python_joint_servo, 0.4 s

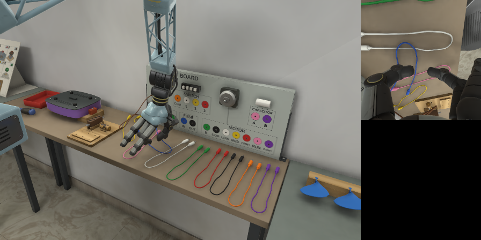R joints 44 58 27 107 -34 28 -150, 631 -199 52, -1 15 -99, -90 43 8, 29, tips 0 -27 158, 30 125 157, 0 25 160, -30 125 157. Torso joints 645. Camera -172 -590 601, 84 29 -45, 34 -94 2
arm.servo_j([0.764, 1.012, 0.468, 1.860, -0.593, 0.484, -2.621])
arm.gripper.move(0.029)
arm.move_thumb(0.000, -0.027, 0.158)
arm.move_index(0.030, 0.125, 0.157)
arm.move_middle(0.000, 0.025, 0.160)
arm.move_ring(-0.030, 0.125, 0.157)
torso.move(0.645)

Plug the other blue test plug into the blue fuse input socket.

arm.servo_j([0.644, 0.992, 0.434, 1.840, -0.503, 0.445, -2.395])
arm.gripper.move(0.019)
arm.move_thumb(0.000, -0.024, 0.156)
arm.move_index(0.030, 0.123, 0.159)
arm.move_middle(0.000, 0.016, 0.157)
arm.move_ring(-0.030, 0.122, 0.160)
